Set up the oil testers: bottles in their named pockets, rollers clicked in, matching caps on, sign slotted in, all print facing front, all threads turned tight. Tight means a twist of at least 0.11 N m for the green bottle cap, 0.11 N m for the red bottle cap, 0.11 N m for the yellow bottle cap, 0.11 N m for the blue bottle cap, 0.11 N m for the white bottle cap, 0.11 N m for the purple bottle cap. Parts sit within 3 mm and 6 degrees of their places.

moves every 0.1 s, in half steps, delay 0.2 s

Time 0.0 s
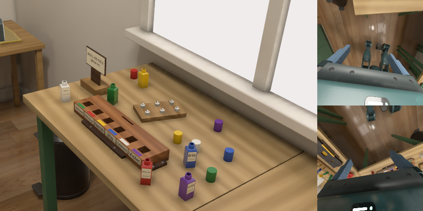C530 R420602442501600500461500592110e409560368 L389600527500600500538500408110e330558572

hold
B503499501
B510497505
B521494510
B533491515
B543488520
B551486524
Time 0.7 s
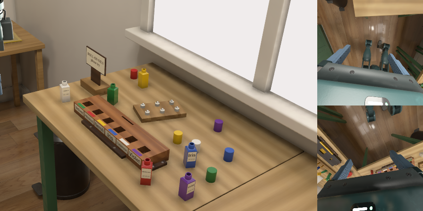C530 R425602444501600500460500592110e414560370 L393600528500600500540500408110e333558573

B557484527
B562483529
B565482530
B567481531
B567481531
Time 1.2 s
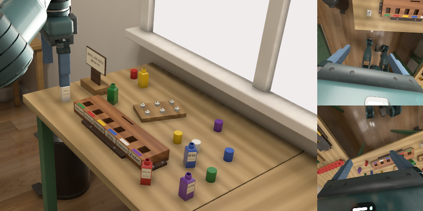C530 R455602459501600500451500587110e448560382 L415600540500600500548500412110e350558578

B565482531
B561484529
B556485526
B549487522
B539489518
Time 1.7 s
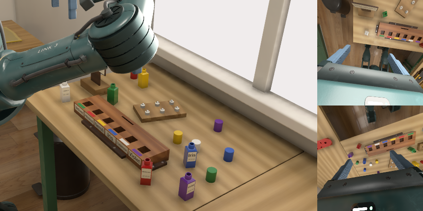C530 R488602479501600500442500582110e490560403 L439601555500600500558500418110e370558586

B529491514
B519494510
B509497505
hold
hold
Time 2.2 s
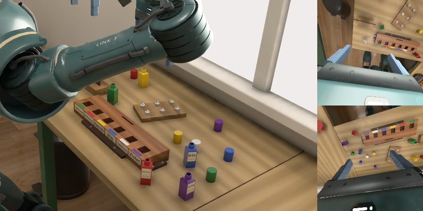C530 R504602491500600500438500578110e512560416 L451601564500600500562500422110e382558591

hold
hold
hold
hold
R513512499500502500500 L512514507500482500460
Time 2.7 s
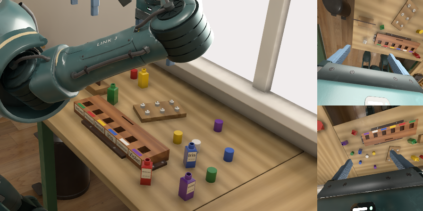C530 R504602491501600500438500578110e513560416 L450601564500600500562500422110e382558591

R530528502500504500500 L527532518500460500460
R551548503500506500500 L546554529500436500460
R565562502500508500500 L560568537500418500460e540508498
R574570502500510500500 L567576542500406500460e548508495
R577572503500510500500 L568578543500402500460e553512495
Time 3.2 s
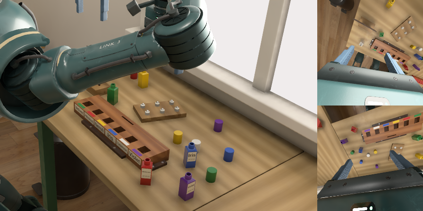C530 R511609491501600500440500580110e514563416 L457608568500600500584500446085e385559592

R576572505500510500500 L568578545501404498460e554518495
R575570504501508498500 L568576545501404498464e560522493
R575572502501508498500 L568578545501402498500e563526491
R571566503501508498500 L568578543500404500500e565532487
R556554503500508500500 L568578543500402500500e569536482
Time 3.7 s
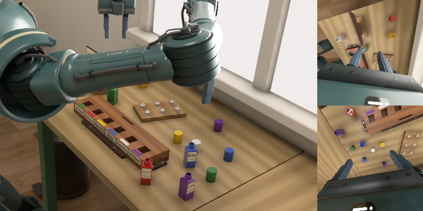C530 R531627492501600500447500585110e518572417 L474628579499600500596501529040e399563590

R539536502500506500500 L568576543501404498500
R522518501 L568576543501404498500
L566574540501408498500
L550562531501428498500
R498500499 L533546519501454498500
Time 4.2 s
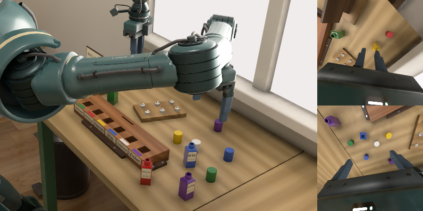C530 R542638492500600500451500587110e520577420 L492649590499600500540501592026e418574586

R498500499 L515524511501478498500
L505510502
hold
L500500500
hold
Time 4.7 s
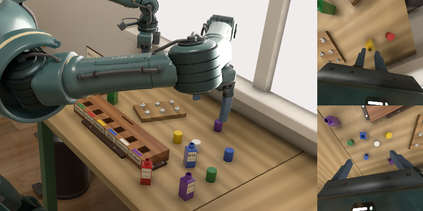C530 R542638492501600500451500587110e520577420 L497657594500600500512500599026e426582582

hold
L496510500
L494522499499500502500
L494528499
L498526499
L499518497
hold
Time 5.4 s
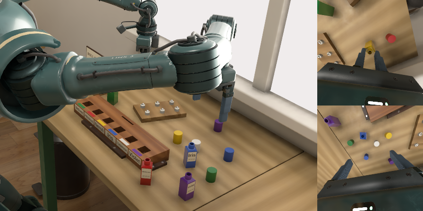C530 R542638492501600500451500587110e520577420 L497660594499600500512500599026e426584582

hold
L500500500500500500473
hold
hold
hold
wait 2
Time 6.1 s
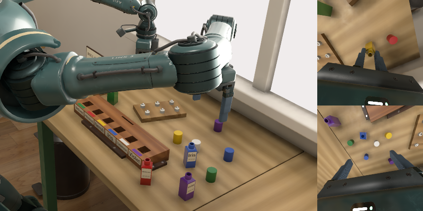C530 R542638492501600500451500587110e520577420 L496663594499600500512500599025e426585582

hold
hold
L498484495500506500500
L496466485501518498500
L490456463501542498500
L484460443500564500500
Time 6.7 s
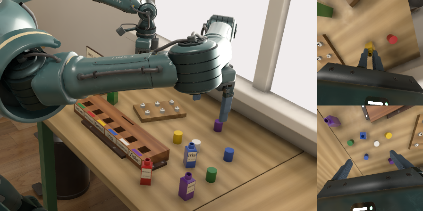C530 R542638492501600500451500587110e520577420 L496661593499600500515500599015e426584582

L479462434499578502500e481460503
L480462432499580502500
L480462432500578500500
L479462429500580500500
L480462432500580500500
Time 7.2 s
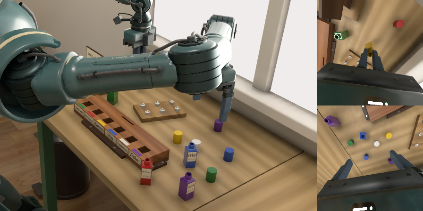C530 R542638492501600500451500587110e520577420 L492650578500600500569500573015e421574584

L480464432499580502500
L480472430499580502500
L479482429499578502500e501486494
L479494429500580500500e503490493
L480502432500580500500e508498492
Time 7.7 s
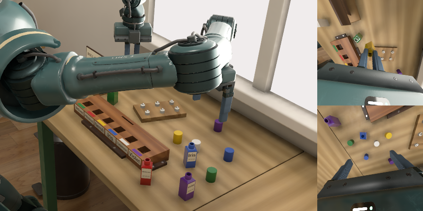C530 R542638492501600500451500587110e520577420 L487642560500600500600500510015e418569584

L481512433500580500500e514506493
L482514431499580502500
L480516430499580502500
L480518430497578501500
L480520430498580499500
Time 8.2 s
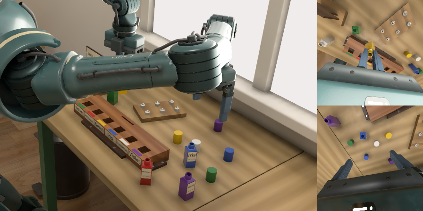C530 R542638492501600500451500587110e520577420 L482643542500600501581501442015e420569582

L481518433498580499500e526508481
L481518433500578500500
L481516435500574500500
L484512447500562500500
L490510463500544500500
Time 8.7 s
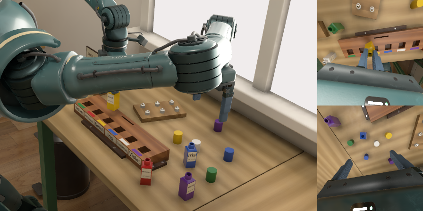C530 R542638492501600500451500587110e520577420 L477648525500600500523500403015e427572578

L495510481500522500500
L499510493500508500500
hold
L499502502
hold
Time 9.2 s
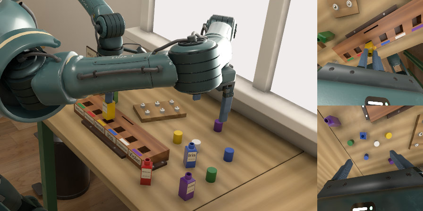C530 R542638492501600500451500587110e520577420 L475651518500600500496500400015e431575575

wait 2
L500506500
L497512501499498497500
L497514501
L499514502
L500518500
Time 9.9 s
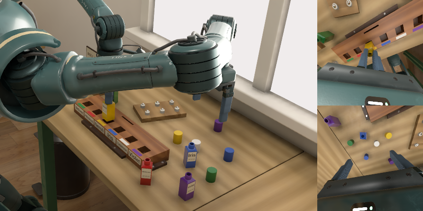C530 R542638492501600500451500587110e520577420 L474652518500600500497500400015e431575575

L500522500
L500522500
L500522500
L500514500
hold
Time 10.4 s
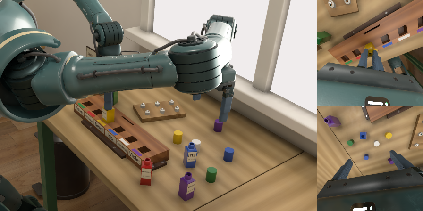C530 R542638492501600500451500587110e520577420 L474657518501600500497500400015e431578575

L500504500
hold
L500504500500500500514
L500502500
hold
L499498502
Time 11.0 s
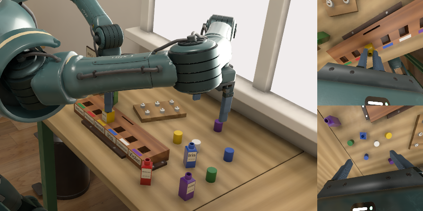C530 R542638492501600500451500587110e520577420 L474658518501600500497500400020e432579575

L499494502
hold
L500496500
hold
hold
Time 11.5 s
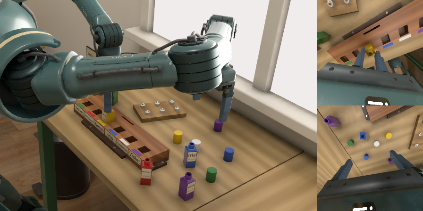C530 R542638492501600500451500587110e520577420 L474658518501600500497500400029e431579575

hold
L501484503501500503500
L500468511
L498466539
L498476569e455484537
L497490591
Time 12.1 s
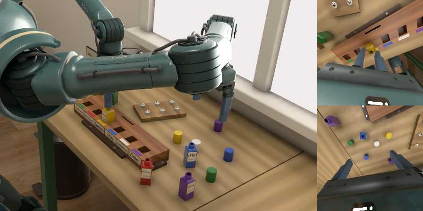C530 R542638492501600500451500587110e520577420 L474653520500600500497500400029e431577576

L499500596
L499510598
L499514596
L498514595
L498514589
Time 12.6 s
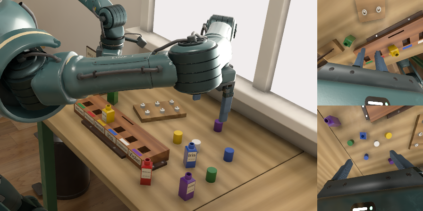C530 R542638492501600500451500587110e520577420 L474653543500600500497500400029e418577586

L497516566
L499518541
L501510518
hold
L500500500
